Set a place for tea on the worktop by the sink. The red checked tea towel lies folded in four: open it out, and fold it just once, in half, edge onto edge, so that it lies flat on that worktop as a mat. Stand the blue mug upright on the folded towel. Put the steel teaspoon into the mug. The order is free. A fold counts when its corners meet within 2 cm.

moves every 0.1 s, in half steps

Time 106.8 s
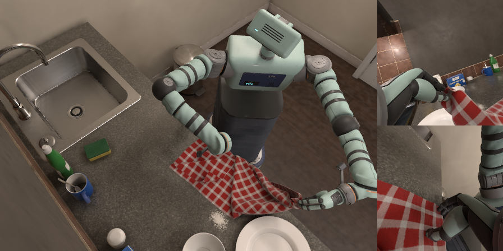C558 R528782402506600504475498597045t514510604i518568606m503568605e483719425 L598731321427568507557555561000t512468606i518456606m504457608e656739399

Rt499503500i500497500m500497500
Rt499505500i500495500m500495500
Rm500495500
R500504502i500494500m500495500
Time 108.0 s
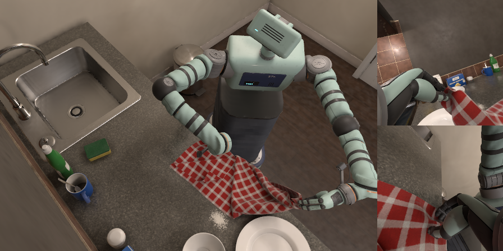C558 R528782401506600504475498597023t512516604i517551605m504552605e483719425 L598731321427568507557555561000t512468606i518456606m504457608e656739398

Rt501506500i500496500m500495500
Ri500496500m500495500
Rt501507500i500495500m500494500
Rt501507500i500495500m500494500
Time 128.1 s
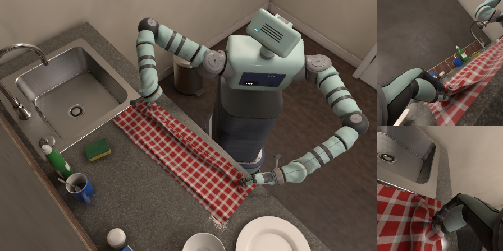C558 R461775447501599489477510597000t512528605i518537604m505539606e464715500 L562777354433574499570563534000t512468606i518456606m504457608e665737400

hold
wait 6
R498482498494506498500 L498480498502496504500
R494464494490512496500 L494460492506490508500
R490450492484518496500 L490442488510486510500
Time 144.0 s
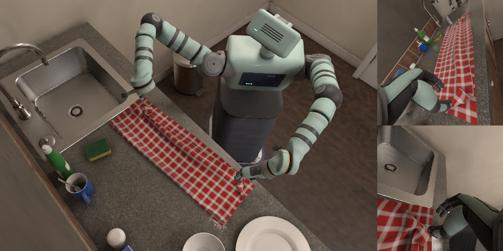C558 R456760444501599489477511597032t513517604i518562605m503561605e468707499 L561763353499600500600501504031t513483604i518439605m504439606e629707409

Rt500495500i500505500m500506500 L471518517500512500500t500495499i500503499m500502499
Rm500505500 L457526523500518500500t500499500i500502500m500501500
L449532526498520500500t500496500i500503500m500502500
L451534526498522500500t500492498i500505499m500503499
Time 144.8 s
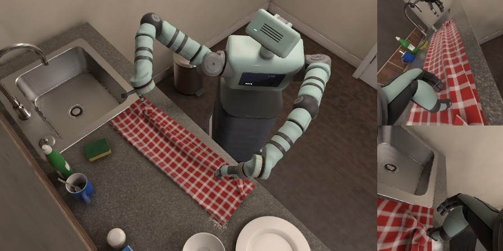C558 R456760444501599489477511597042t513512604i518566605m503567605e468707499 L545779360500600500598500482028t513481604i518440605m504441605e615723408

L504524506500500502500
L518512501
L532500497
L538496497
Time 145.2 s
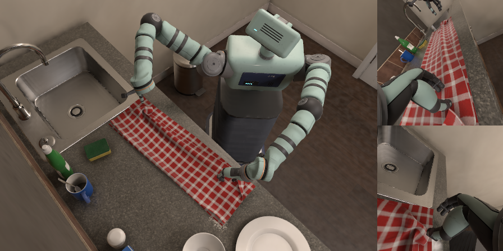C558 R456760444501599489477511597042t513512604i518566605m503567605e468707499 L548782360499600500598501482028t513481604i518440605m504440605e618723407

L540496497e532494489
L540496497e532498487
R502498502 L540498497
R502508500 L538496497
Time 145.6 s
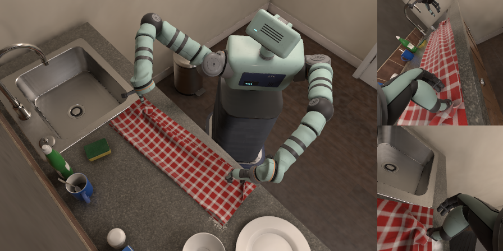C558 R456760444501599489477511597042t513512604i518566605m503567605e468707499 L557782358499600500598501482028t513481604i518440605m504440605e626720404

R502518498 L538496497
R502522498 L540498497
R504524498 L540498495
R504524498 L540498495
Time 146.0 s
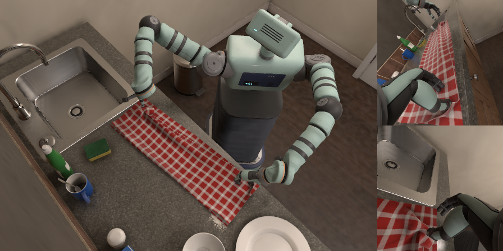C558 R456766443501599489477511597042t513512604i518566605m503567605e466709498 L565782357499600500598501482027t513481604i518440605m504440605e633718403

R502524498 L538498497
R502524498 L538498497
R504524498 L534494497
R504524500 L518478499t499502500
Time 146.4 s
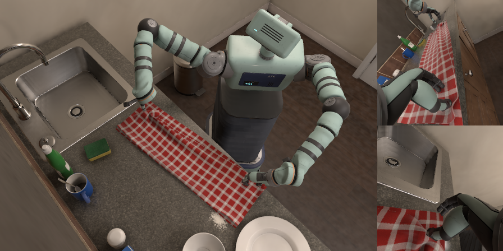C558 R456772443502599489477511597042t513512604i518566605m503567605e465712496 L572781355499600500598501482027t513480604i518440605m504440605e639717403

R502524500 L500460504
R500522502 L492448504t500501500
R500522502 L490442506
R502522502 L492446506t500499500
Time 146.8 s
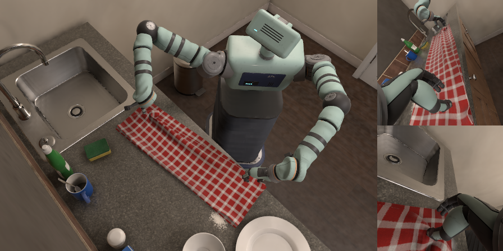C558 R456778442502599489477511597042t513512604i518566605m503567605e464713495 L570770356499600500598501482029t513482604i518440605m504440605e638712405

R504518502 L496454504
L500474502
R502498502
hold
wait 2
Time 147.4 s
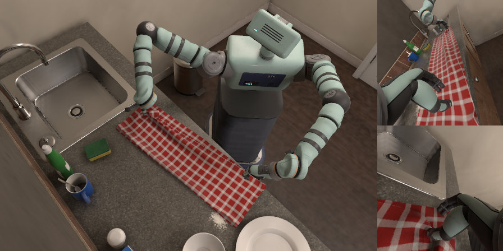C558 R456781442501599489477511597042t513512604i518566605m503567605e463714494 L570766356499600500598501482028t513481604i518440605m504440605e636710406

hold
R502498502 L502498506
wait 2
L502496502
hold
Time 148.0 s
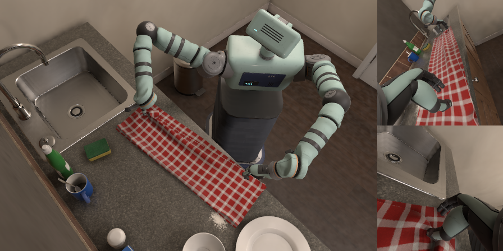C558 R456781442501599489477511597042t513512604i518566605m503567605e463714494 L569766356499600500598501482028t513481604i518440605m504440605e637710406

R502494502
R502478502
R506462500
R524464491e496504490
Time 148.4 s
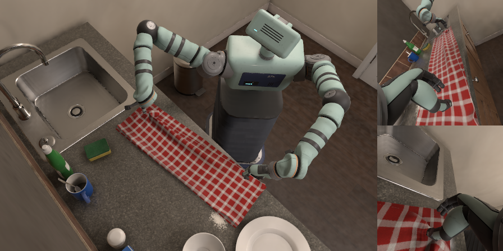C558 R457776442501599489477511597042t513512604i518566605m503567605e464713495 L569766356499600500598501482028t513481604i518440605m504440605e637710406

R539478483e489512478
R537500483
R528520487
R516526494
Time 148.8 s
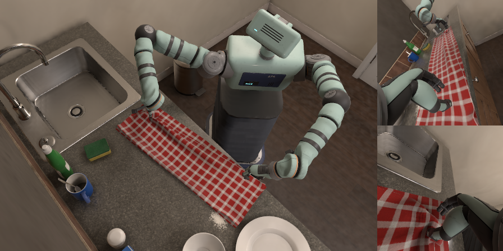C558 R464778438501599489477511597042t513512604i518566605m503567605e462715491 L569766356499600500598501482028t513481604i518440605m504440605e637710406

R506522500
R504512504
hold
hold
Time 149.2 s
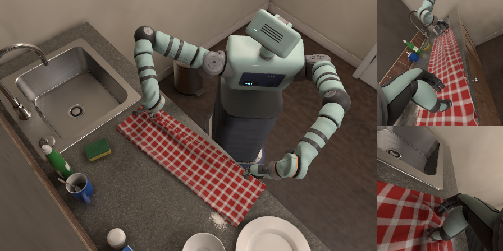C558 R464780438501599489477511597042t513512604i518566605m503567605e462716490 L569766356499600500598501482028t513481604i518440605m504440605e637710406

hold
Rt500504500i500497500m500497500
Rt500506500i500495500m500495500
R500498502
Rt500504500i500495500m500495500
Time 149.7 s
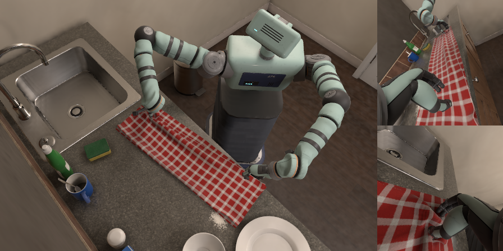C558 R464780438501599489477511597034t513516604i518563605m503563605e462716490 L569766356499600500598501482028t513481604i518440605m504440605e637710406

Rt500504500i500496500m500495500
Ri500496500m500495500
Rt500504500i500496500m500495500
Rt500504500i500496500m500495500
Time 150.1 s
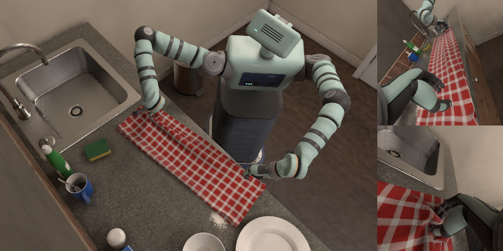C558 R464781438501599489477511597024t513520604i518557605m503556605e462716490 L569766356499600500598501482028t513481604i518440605m504440605e637710406

Rt500504500i500496500m500495500
Rt500504500i500496500m500495500
Rt500504500i500496500m500495500
Rt500504500i500496500m500495500
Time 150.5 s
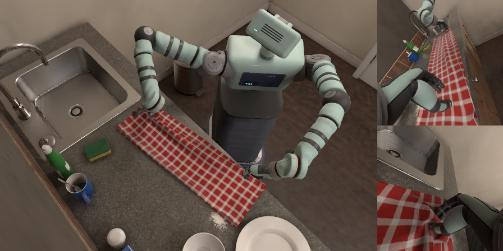C558 R464781438501599489477511597014t513525604i518553605m503551605e462716490 L569766356499600500598501482028t513481604i518440605m504440605e637710406

Rt500504500i500496500m500495500
Rt500504500i500495500m500495500
Rt500505500i500495500m500495500
Rt500505500i500495500m500495500
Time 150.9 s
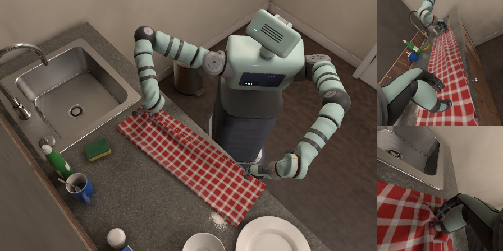C558 R464781438501599489477511597005t513529605i518548605m503545605e462716490 L569766356499600500598501482028t513481604i518440605m504440605e637710406

Rt500505500i500495500m500495500
Rt500505500i500495500m500494500
Rt500506499i500494499m500494499
Rt500507500i500494499
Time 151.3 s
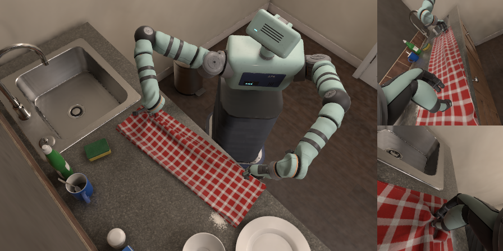C558 R464780438501599489477511597000t513530606i518544606m503542607e462716490 L569766356499600500598501482028t513481604i518440605m504440605e637710406

Rt500505498i500497499m501497498
Rt501511497i499494498m501495497
Rt501515495i499492497m501493497
Ri499493497
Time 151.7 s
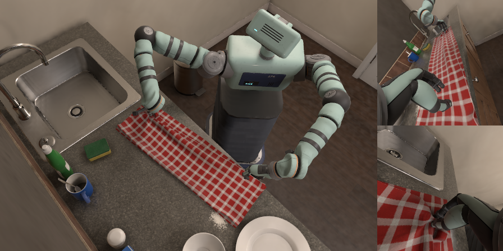C558 R464780438501599489477511597000t513530606i518542605m503541607e462716490 L569766356499600500598501482028t513481604i518440605m504440605e637710406

hold
R502498502
hold
R502498502
hold
R502498502
hold
hold
R502498502
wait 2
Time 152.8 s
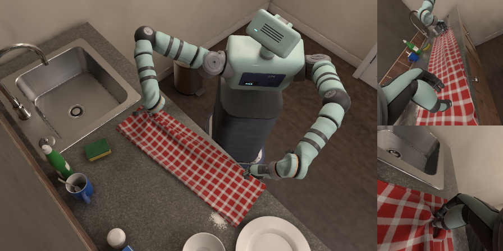C558 R464781438501599489477511597000t513531606i519542605m503541607e461716490 L569766356499600500598501482028t513481604i518440605m504440605e637710406

hold
R502496502
R502484502
R502470502
R502460502
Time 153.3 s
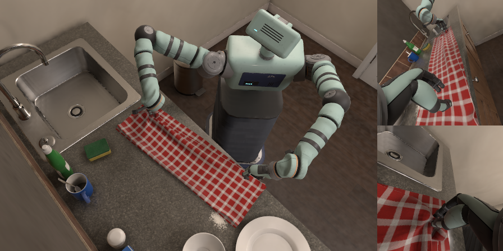C558 R464777438501599489477511597000t513531606i519542605m503541607e462715490 L569766356499600500598501482028t513481604i518440605m504440605e637710406

R504454502
R504458500
R502466500
R502480502
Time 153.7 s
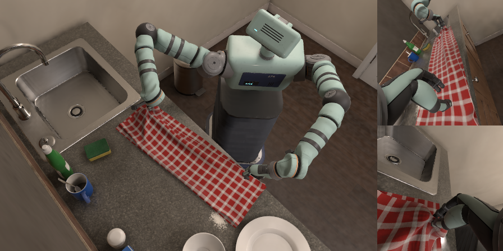C558 R464769438501599489477511597000t513531606i519542605m503541607e463713491 L569766356499600500598501482028t513481604i518440605m504440605e637710406

hold
hold
hold
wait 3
Re502494492
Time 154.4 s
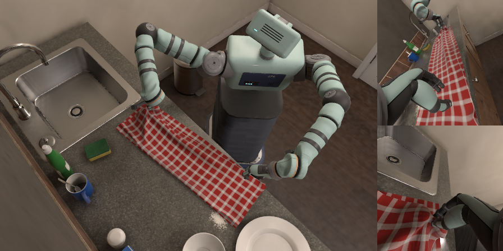C558 R464769438501599489477511597000t513531606i519542605m503541607e463713491 L569766356499600500598501482028t513481604i518440605m504440605e637710406

Re508480492
Re514474492
Re518470489
Re520468489
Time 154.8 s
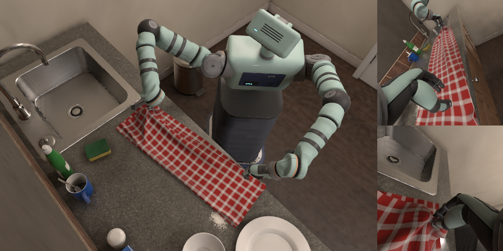C558 R464769438501599489477511597000t513531606i519542605m503541607e466707490 L569766356499600500598501482028t513481604i518440605m504440605e637710406

Re522464487
Re526462485
R502496500e525466481
R506498488e507490474
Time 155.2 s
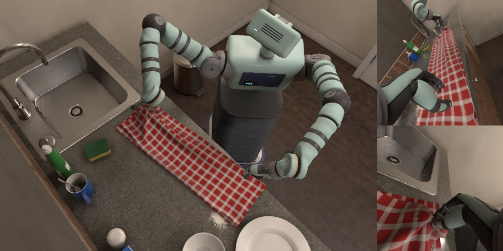C558 R464769437501599490477511597000t513531606i519542605m503541607e472699488 L569766356499600500598501482028t513481604i518440605m504440605e637710406

R507500474e487514468
R507506468502500500500
R507510466504500502500
R507516468510500502500
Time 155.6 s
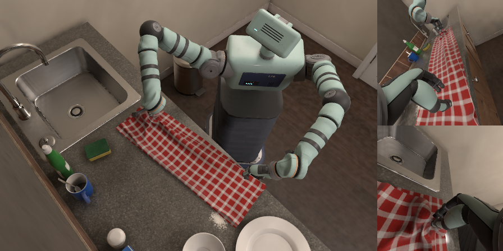C558 R465771430501600492477508597000t513531606i519542605m503541607e468703480 L569766356499600500598501482028t513481604i518440605m504440605e636710406

R507522472516500504500
R505524478518500503500
R505524480518500503500
R507520482518500503500
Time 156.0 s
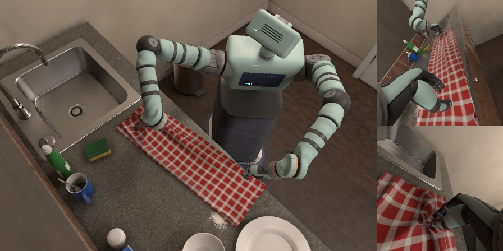C558 R466777424498600506477494597000t513531606i519542605m503541607e468708467 L569766356499600500598501482028t513481604i518440605m504440605e637710406

R508518486516500502500
R506510494
R504502500502500500500
hold
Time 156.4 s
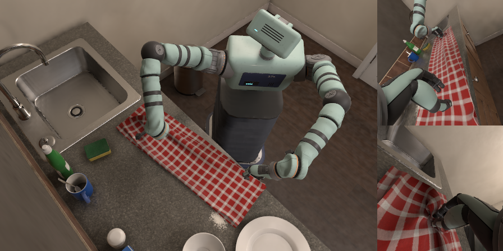C558 R467780422498599514477486596000t513531606i519542605m503541607e472707459 L570766356499600500598501482028t513481604i518440605m504440605e637710406

R500496504
hold
hold
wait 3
Rt501512496i499494498m501496497
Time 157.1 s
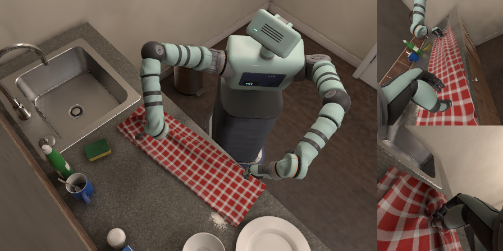C558 R467780422498599514477486596000t513531606i519542605m503541607e472707459 L569766356499600500598501482028t513481604i518440605m504440605e637710406

Rt500503498i499503500m500505498
Rt500491499i500516501m500516500
Rt500486499i500518501m500518500
Rt500485499i499519499m500515499
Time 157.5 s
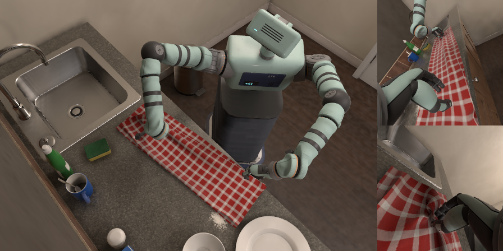C558 R467780422498599514477486596014t513526605i518552607m503552606e472707459 L569766356499600500598501482028t513481604i518440605m504440605e637710406

Rt500491499i499509498m501511498
Rt500496500m500508499
Rt500499500m500506499
Rm500501500
